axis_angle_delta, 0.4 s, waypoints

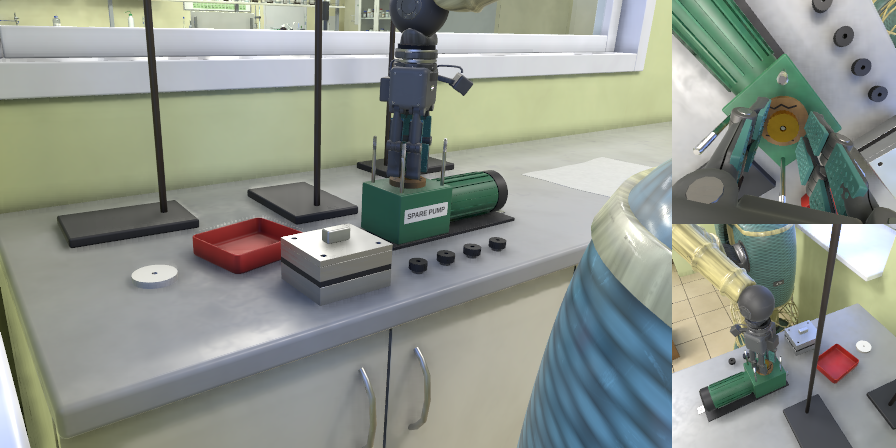R 698 -302 120, 1 0 -100, -55 83 0, 40. Camera 33 302 320, 77 -54 -32, -57 -82 2

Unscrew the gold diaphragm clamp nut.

position: 0.0 0.0 -0.3; rotation: 0.34 0.89 -0.30 0.1; gripper: 0.0
